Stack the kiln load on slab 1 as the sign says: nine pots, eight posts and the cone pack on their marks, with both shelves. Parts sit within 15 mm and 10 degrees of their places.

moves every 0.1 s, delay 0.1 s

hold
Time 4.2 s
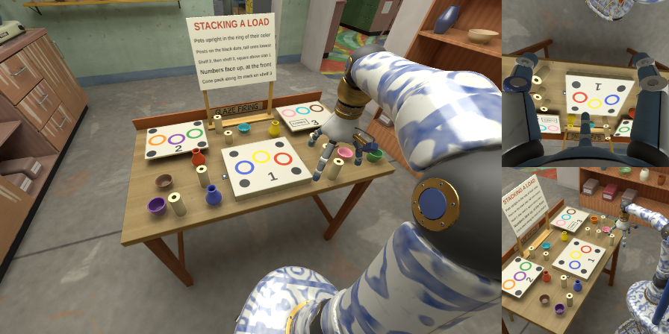C547 R554601348500600499401500512142t500418647i571541647m429541647e545535267 E507547

E491501
E472505
E453508
E448509
E462506
hold
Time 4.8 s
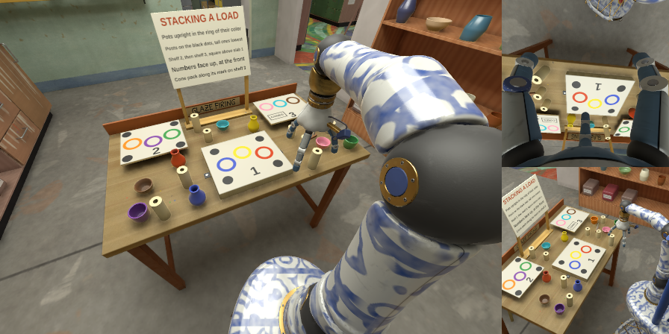C549 R536600355500600499400500497142t500418647i571541647m429541647e538535274 E498548

hold
hold
hold
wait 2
R500499500
R500494500e500494500
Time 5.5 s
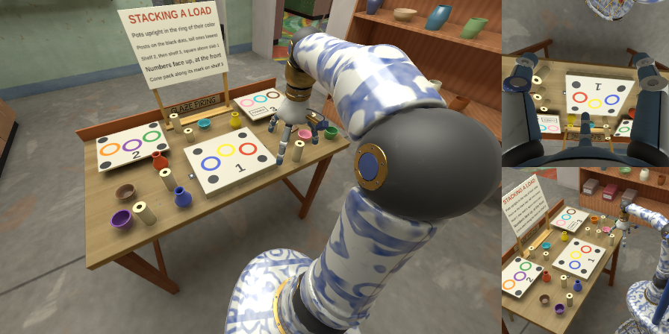C549 R526600358500600499401500490142t500418647i571541647m429541647e535534277 E494549

R500486500e500486500
R500479500e500480500
R500475500e500479500
R500475500e500479500
R500477500e500479500
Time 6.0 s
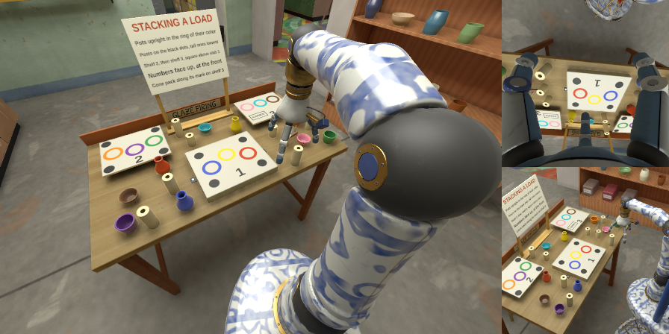C549 R526598358500600499401500490142t500418647i571541647m429541647e535534277 E494549

R500480500e500479500
R500485500e500479500
Re500487500
hold
hold
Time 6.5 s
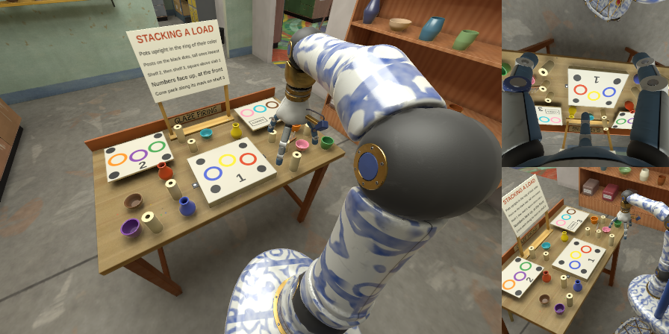C549 R526600358500600499401500490142t500418647i571541647m429541647e535534277 E494549

hold
hold
hold
B504499504
B511499512
B519498520
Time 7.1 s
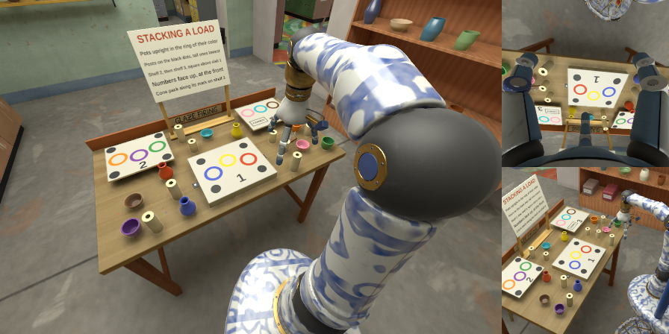C549 R526600358500600500401500490142t500418647i571541647m429541647e535534277 E494549

B526497527
B532497533
B537497538
B541496543
R500500501 B544496546
